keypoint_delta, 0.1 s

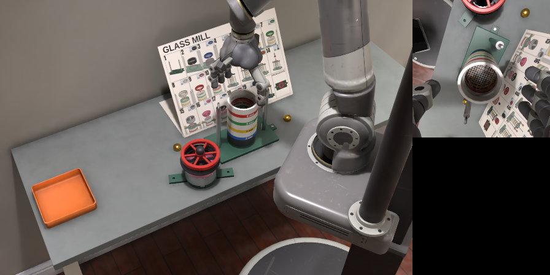R 79 1004 1134, 0 100 0, -74 0 67, 124, tips 0 -74 176, 30 72 178, 0 73 178, -30 73 178. Base. Camera 1235, -1 73 68, 100 2 0

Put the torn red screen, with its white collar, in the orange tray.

R504515505495500505507500495t500504500i500495500m500497500r500497500 B500500500
